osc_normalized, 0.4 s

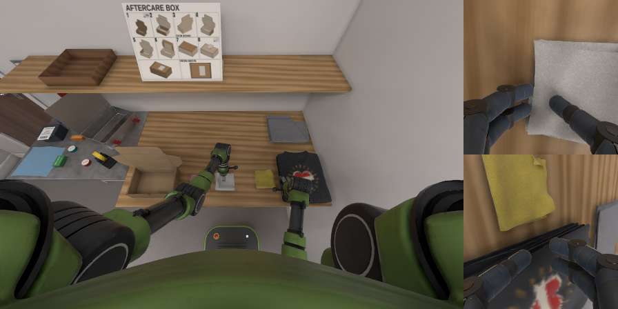R 402 -289 121, 64 0 -76, 76 0 64, 20, tips 0 -19 145, 12 18 146, -12 18 146. L 493 49 29, 11 0 -99, -99 0 -11, 17, tips 0 18 146, 12 -16 147, -12 -17 147. Base. Head 0 60. Camera 100 -1 975, 50 0 -87, 0 -100 0

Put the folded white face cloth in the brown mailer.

[0.001, 0.004, 0.112, 0.000, 0.000, 0.000, 0.68, 0.000, 0.000, 0.000, 0.000, 0.000, 0.000, 0.000, 0.000, 0.000, -0.002, 0.004, 0.112, 0.000, 0.000, 0.000, 0.72, 0.000, 0.000, 0.000, 0.000, 0.000, 0.000, 0.000, 0.000, 0.000, 0.000, 0.000, 0.000, 0.000, 0.000]
